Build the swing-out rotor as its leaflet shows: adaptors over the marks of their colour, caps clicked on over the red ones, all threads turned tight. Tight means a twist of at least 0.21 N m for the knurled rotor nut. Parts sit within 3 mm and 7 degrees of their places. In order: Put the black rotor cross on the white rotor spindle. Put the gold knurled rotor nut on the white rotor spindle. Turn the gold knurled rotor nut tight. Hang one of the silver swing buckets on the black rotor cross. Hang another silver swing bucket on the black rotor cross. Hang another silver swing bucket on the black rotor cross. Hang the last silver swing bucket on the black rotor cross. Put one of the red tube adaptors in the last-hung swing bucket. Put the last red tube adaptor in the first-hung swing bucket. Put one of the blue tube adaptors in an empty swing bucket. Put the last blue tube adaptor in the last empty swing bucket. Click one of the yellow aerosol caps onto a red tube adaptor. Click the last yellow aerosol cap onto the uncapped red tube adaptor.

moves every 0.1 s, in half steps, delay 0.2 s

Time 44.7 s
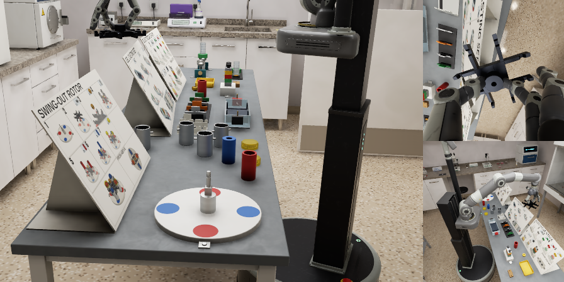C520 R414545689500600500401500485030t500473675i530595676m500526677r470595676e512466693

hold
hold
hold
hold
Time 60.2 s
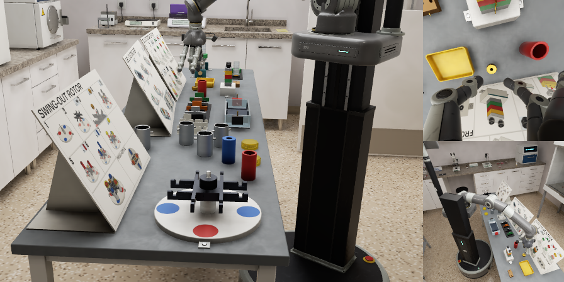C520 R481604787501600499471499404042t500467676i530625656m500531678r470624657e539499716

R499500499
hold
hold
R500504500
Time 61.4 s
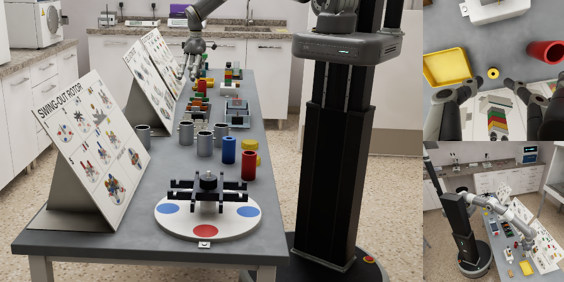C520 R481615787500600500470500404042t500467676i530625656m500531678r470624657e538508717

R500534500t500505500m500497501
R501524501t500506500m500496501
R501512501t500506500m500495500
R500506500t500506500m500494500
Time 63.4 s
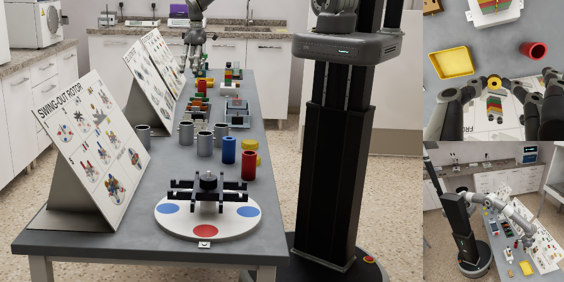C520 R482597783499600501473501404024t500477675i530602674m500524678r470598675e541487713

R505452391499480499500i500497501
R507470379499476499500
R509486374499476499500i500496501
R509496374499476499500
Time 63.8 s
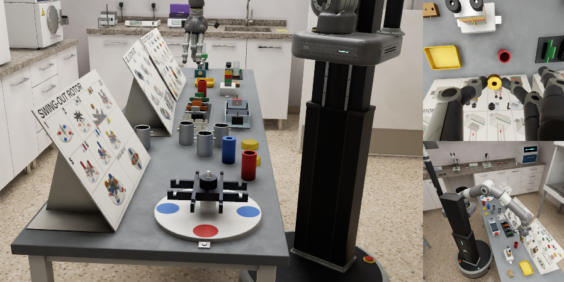C520 R483585760499600501489501401024t500477675i530597675m500524678r470594676e544464702

R507500376499476499500
R506500374496476498500
R507498376497476500500
R509498377499474499500
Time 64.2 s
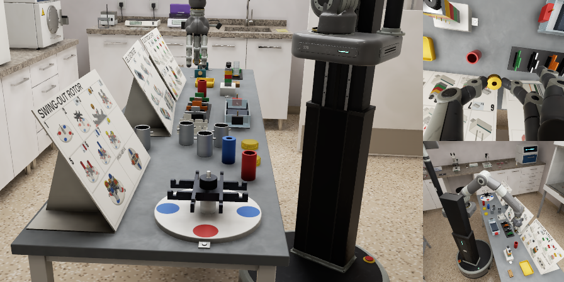C520 R484585733500600501507501400024t500477675i530594676m500524678r470594676e547452690

R510498376499474499500
R507500376499476499500
R507500376499476499500
R507498376499476499500
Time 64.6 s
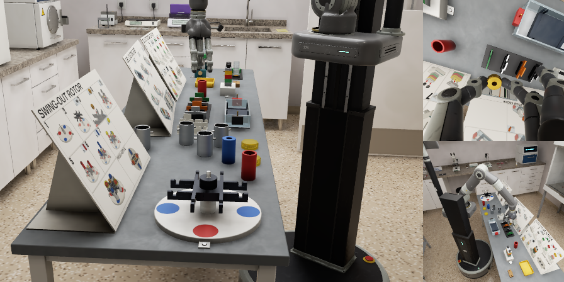C520 R486585705500600501526501404024t500477675i530594676m500524678r470594676e548443678

R509498377499476499500
R507500379499476499500
R507500379500476500500
R509500377499476501500
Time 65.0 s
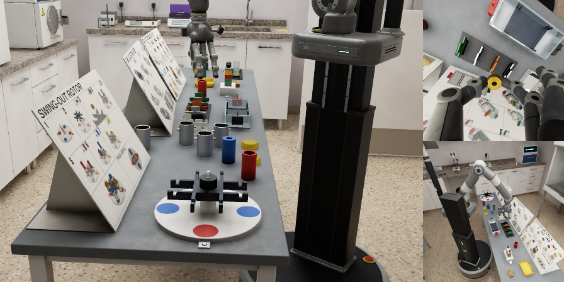C520 R488585678500600500544500410024t500477675i530594676m500524678r470594676e549439667

R509498377497476500500
R509498377499476499500
R506500377499476499500
R507500376499476499500
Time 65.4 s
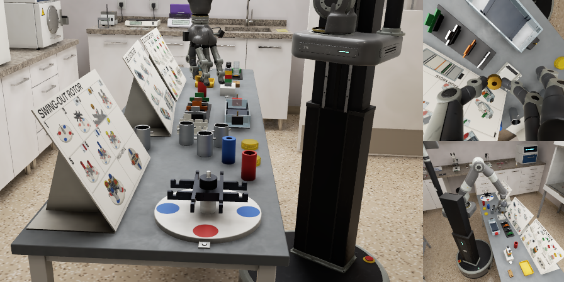C520 R490585651500600500560500420024t500477675i530594676m500524678r470594676e548436656

R509500377500476500500
R509498377499474501500
R509498377497474500500
R509498377499476499500
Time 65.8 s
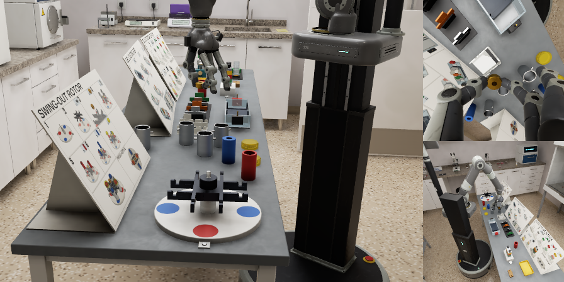C520 R491585623500600500574500433024t500477675i530594676m500524678r470594676e546436645

R507500379500476500500
R507500376499476501500
R507500376499476501500
R509500377499476499500
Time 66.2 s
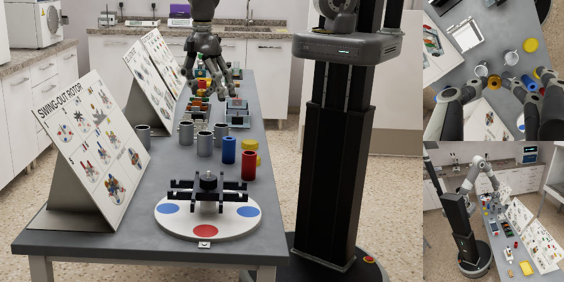C520 R493585596500600500585500448024t500477675i530594676m500524678r470594676e542439634

R509500377499476499500
R507500379499476501500
R509498377499476501500
R509498377499474501500
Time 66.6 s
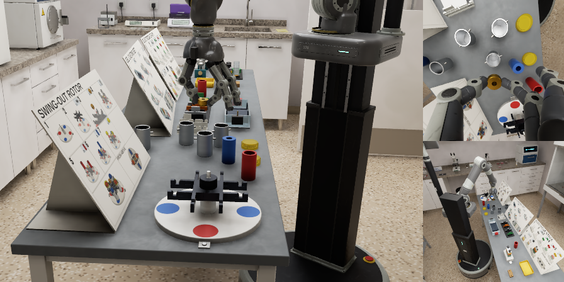C520 R494585569500600500593500464024t500477675i530594676m500524678r470594676e537444622

R507500376499476501500
R506500377500476500500m500452473
R509500377500476500500
R509500377499476501500
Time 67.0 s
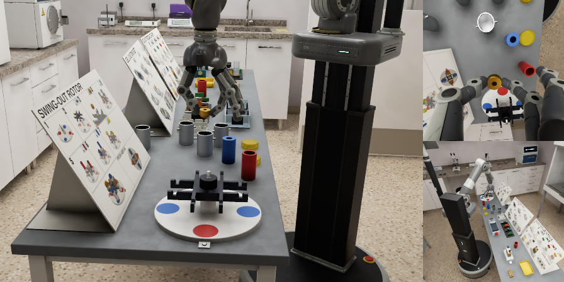C520 R496585541500600500598500483024t500477675i530594676m500524678r470594676e534453607

R509498377499476501500
R509498377499476501500
R507504379499476501500
R506510383499476501500
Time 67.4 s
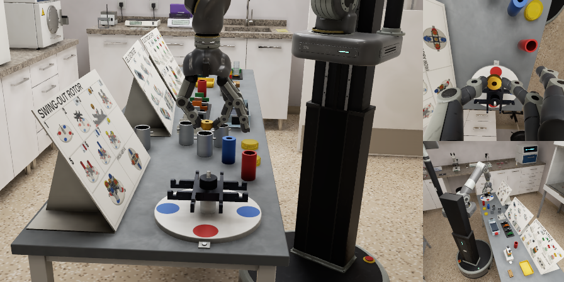C520 R498585514501600501600499501024t500477675i530594676m500524678r470594676e533466591

R506520398499480501500
R506530418499484501500
R502526443496488501500
R501518466496494501500
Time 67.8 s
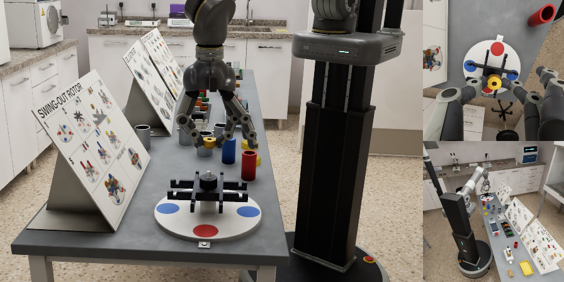C520 R499589491501600501599499517024t500477675i530594676m500524678r470594676e535483575

R499506484
R499502496499498501500
hold
hold
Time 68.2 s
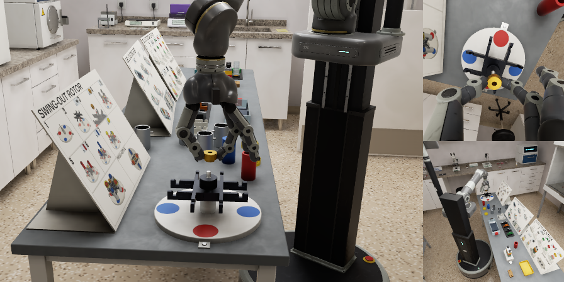C520 R499592486500600500598500520024t500477675i530594676m500524678r470594676e536488572

R499506501
R497514503
R497524503
R499528501
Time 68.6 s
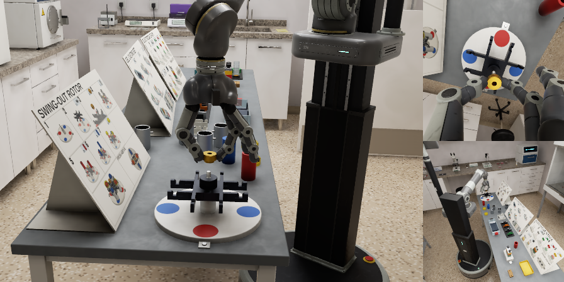C520 R499593487500600499598500520024t500477675i530594676m500524678r470594676e536489572

R500524500
R501516499
R500512500
R500514500
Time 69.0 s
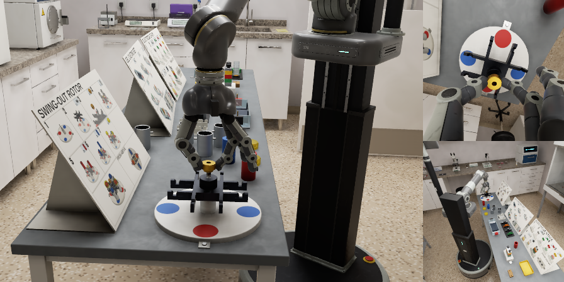C520 R499599487500600500598500520024t500477675i530594676m500524678r470594676e535492571

hold
hold
hold
R499500501500514500500
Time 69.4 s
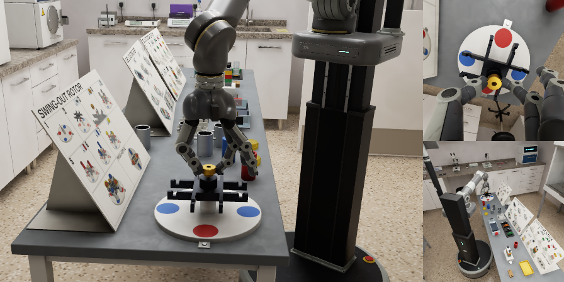C520 R499600486500600500598500520024t500477675i530594676m500524678r470594676e535493571

R499500501501530501500
R499500501501554501500
R499500501500576500500
R499500501499588501500
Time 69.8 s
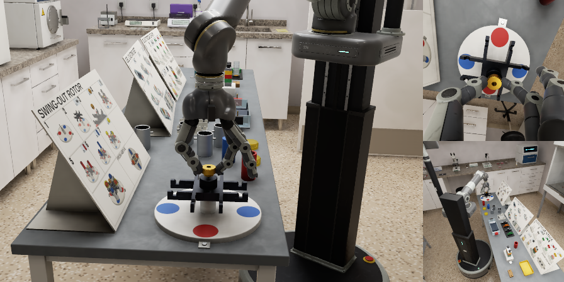C520 R499600487500600500600500497024t500477675i530594676m500524678r470594676e536493570

R500502500500592503500
R500500500501592501500e507500493
R499500499500592500500
R497502500500594500500
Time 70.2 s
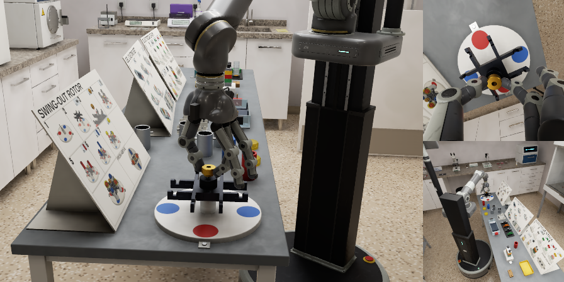C520 R499600487500600500575500434024t500477675i530594676m500524678r470594676e538492569

R497500500500594500500
R499500499501594501500
R497502500501594501500
R497502500500592500500
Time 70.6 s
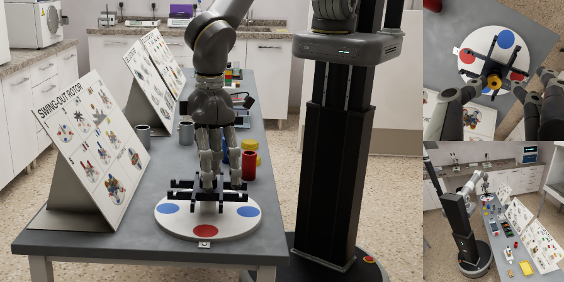C520 R499600487500600500512500401024t500477675i530594676m500524678r470594676e541491567

R496500498500592500500
R496502498501592501500
R496502498501594501500
R496500498500594500500
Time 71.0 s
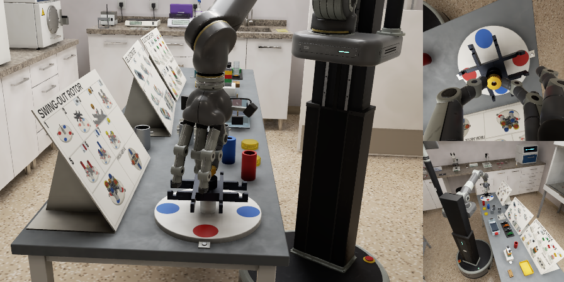C520 R500600487500600500444500417024t500476675i530594676m500523678r470594676e544490565

R494502500500592500500
R496502501500592500500
R496502501501594501500
R496502501501594501500
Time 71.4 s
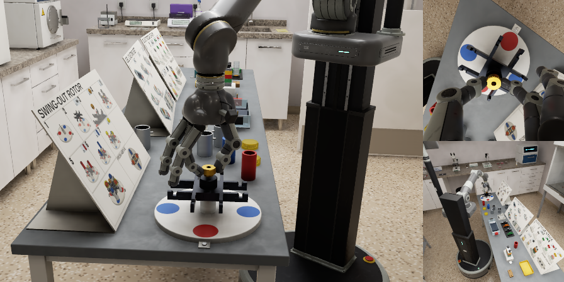C520 R500600486500600500403500475024t500476675i530594676m500523678r470594676e548490562

R496502501500594500500
R496502501500592500500
R496502501500592500500
R494502503500594500500
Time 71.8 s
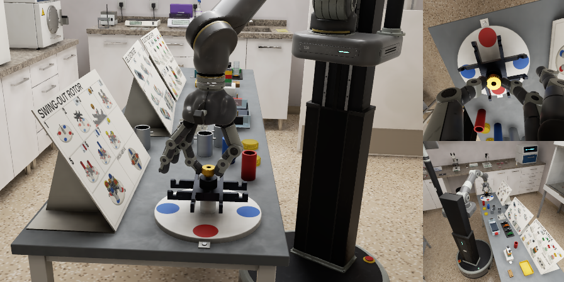C520 R500600486500600500411500545024t500476675i530594676m500523678r470594676e552491560

R494502503500594500500
R494502503500594500500
R497502503500592500500
R497502503500590500500e510506490
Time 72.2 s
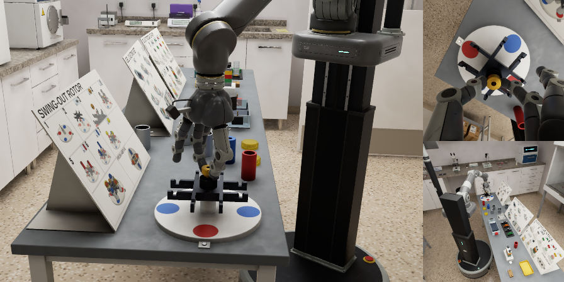C520 R499601486500600500463500593024t500476675i530594676m500523678r470594676e555492557

R497502503501582501500
R497502503500562500500
R497502503500538500500
R497502503500518500500
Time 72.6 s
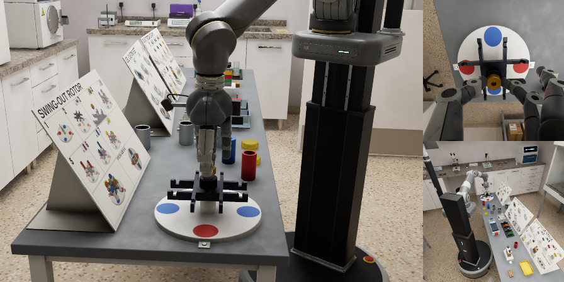C520 R499601486500600500522500598024t500476675i530594676m500523678r470594676e558493556

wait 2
Rt500523491m500463482
Rt500508498m500486496
Rt500499500m500501500
Rt500498500m500502500
Rt500497500m500503500
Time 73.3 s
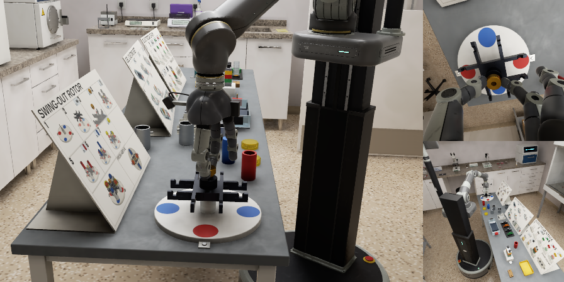C520 R499600486500600500530500595026t500475676i530594676m500524678r470594676e559493555

Rt500497500m500503500
Rt500495500i500514493m500504500r500513493
Ri500517491r500517491
Ri500520488r500522487
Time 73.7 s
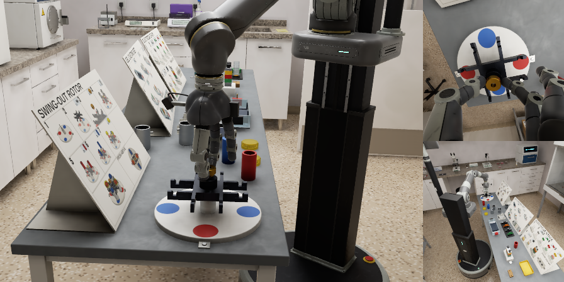C520 R499601487500600500530500595034t500471676i530597675m500528678r470597675e558493555

Ri500514490r500514491
R500500500500498500500i500511492r500510493
R500500500500488500500i500508495r500508494
R500500500500472500500r500506495
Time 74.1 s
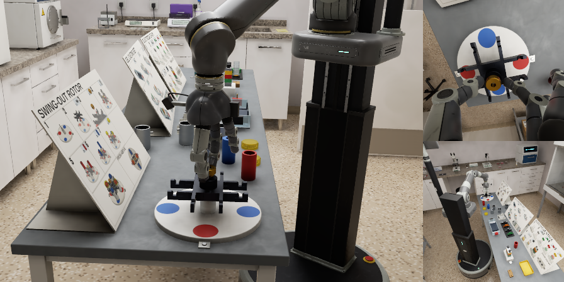C520 R499601487500600500529500596038t500468676i530618662m500530678r470618662e558493555

R500498500500450500500i500504497
R500498500500428500500i500502498
R499500501500416500500r500501499
R499500501500412500500
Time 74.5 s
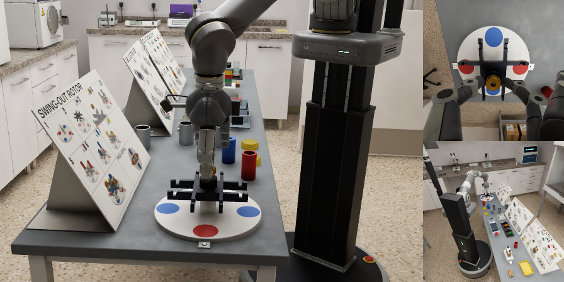C520 R499601486500600500492500600039t500468676i530624657m500530678r470624657e557492557

R500498500500410500500
R500498500500410500500
R500498500500410500500
R500500500500410500500
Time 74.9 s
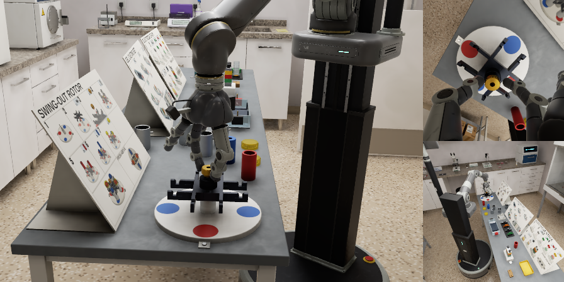C520 R499601487500600500430500572039t500468676i530624657m500530678r470624657e553491559

R501500501500410500500
R501500501500410500500
R500498500501410499500
R500498500501410499500
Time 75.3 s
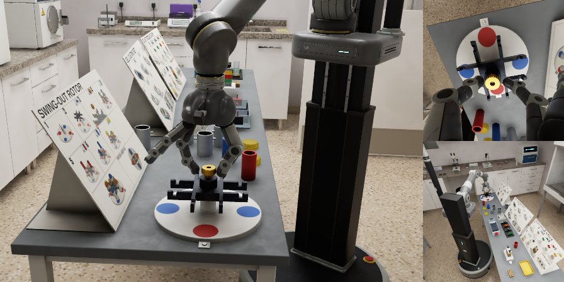C520 R499601487499600500400499510039t500468676i530625657m500530678r470624657e550490561

R500500500499410499500
R500500500499410499500
R499498501500410500500
R500500500500410500500
